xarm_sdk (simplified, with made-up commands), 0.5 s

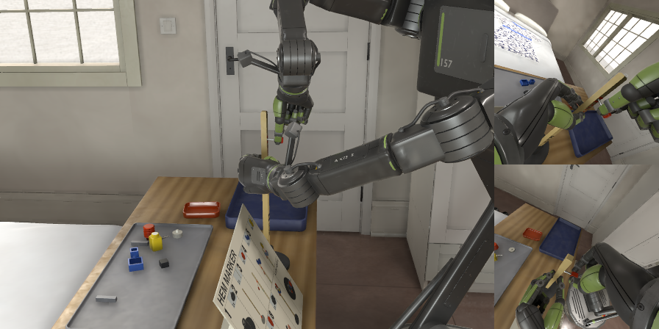R 436 -155 325, 17 -10 -98, -62 -78 -2, 2, tips 15 34 125, 16 56 126, 7 46 62, -10 43 56, -22 42 51. L 470 -166 267, -58 -78 -23, -80 60 -1, 8, tips 16 -33 124, 24 -56 126, 7 -56 127, -10 -42 56, -22 -42 51. Base. Camera 992 901 712, -39 -85 -35, -91 42 -3
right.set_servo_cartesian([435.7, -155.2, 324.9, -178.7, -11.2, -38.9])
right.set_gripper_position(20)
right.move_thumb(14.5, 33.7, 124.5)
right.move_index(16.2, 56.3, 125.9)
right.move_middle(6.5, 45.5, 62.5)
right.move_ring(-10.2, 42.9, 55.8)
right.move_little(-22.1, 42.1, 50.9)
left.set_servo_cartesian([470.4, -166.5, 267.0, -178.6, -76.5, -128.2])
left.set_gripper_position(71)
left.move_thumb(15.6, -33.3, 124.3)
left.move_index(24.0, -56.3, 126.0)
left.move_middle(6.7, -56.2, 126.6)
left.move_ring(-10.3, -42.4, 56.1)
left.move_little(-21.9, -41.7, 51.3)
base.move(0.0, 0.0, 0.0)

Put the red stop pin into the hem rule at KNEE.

right.set_servo_cartesian([440.0, -159.0, 325.5, -178.6, -11.4, -39.0])
right.set_gripper_position(0)
right.move_thumb(19.5, 50.7, 118.5)
right.move_index(19.2, 39.3, 118.9)
right.move_middle(6.5, 45.5, 62.3)
right.move_ring(-10.6, 42.3, 56.2)
right.move_little(-21.7, 42.2, 51.1)
left.set_servo_cartesian([468.1, -166.1, 267.1, -178.8, -76.6, -128.3])
left.set_gripper_position(0)
left.move_thumb(18.6, -49.2, 119.3)
left.move_index(22.3, -46.3, 121.7)
left.move_middle(5.6, -44.2, 120.6)
left.move_ring(-10.6, -42.4, 56.0)
left.move_little(-21.2, -40.8, 52.0)
base.move(0.0, 0.1, 0.0)
